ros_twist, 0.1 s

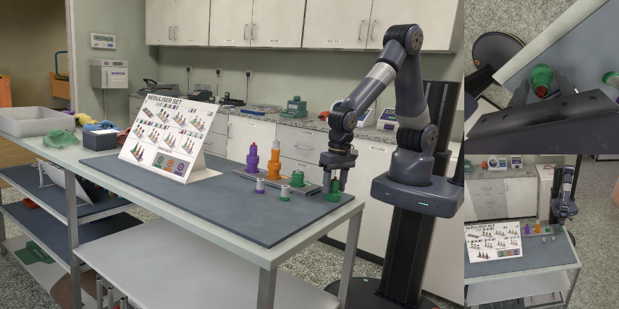R 440 -124 51, -1 0 -100, 93 -36 -1, 55. Base. Camera 1486 324 421, -74 -63 -25, -66 75 6

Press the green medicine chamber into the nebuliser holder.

twist: {linear: {x: 0.001, y: -0.001, z: 0.125}, angular: {x: 0.00, y: 0.00, z: 0.00}}
gripper: {position: 0.055}
cmd_vel: {linear: {x: 0.000, y: 0.000}, angular: {z: 0.00}}
